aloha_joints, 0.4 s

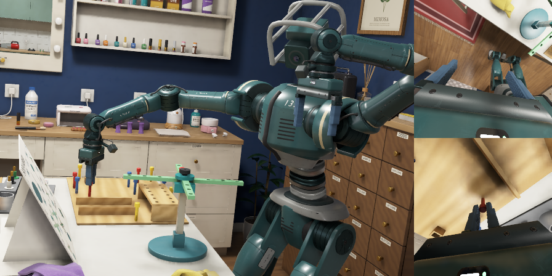R joints 89 51 -112 56 -77 70 48, 546 -461 71, 0 1 -100, 71 71 1, 16. L joints 13 128 13 114 -45 96 -153, 297 349 418, 0 0 -100, 0 -100 0, 110. Torso joints 411. Base. Camera 1264 1336 603, -54 -82 -17, -84 54 10
[0.224, 2.238, 0.220, 1.995, -0.779, 1.673, -2.676, 1.00, 1.552, 0.886, -1.962, 0.975, -1.339, 1.227, 0.834, 0.15, 0.411, 0.000, 0.000, 0.000]

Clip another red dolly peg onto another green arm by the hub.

[0.226, 2.237, 0.220, 1.996, -0.779, 1.673, -2.676, 1.00, 1.570, 0.895, -1.960, 0.990, -1.344, 1.240, 0.841, 0.00, 0.411, 0.000, 0.000, 0.000]
